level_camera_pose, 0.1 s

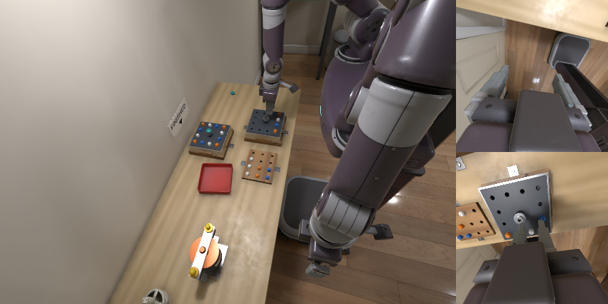R 98 687 714, -1 100 0, 30 0 95, 27. L 129 555 122, -1 100 -1, 28 1 96, 94. Base. Camera 800, -10 80 59, 99 12 0
R524672429499600500530500595027 L532639281499600499528501596094 B500500500

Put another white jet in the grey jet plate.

R519673417499600500530500595026 L532639280499600499528501596094
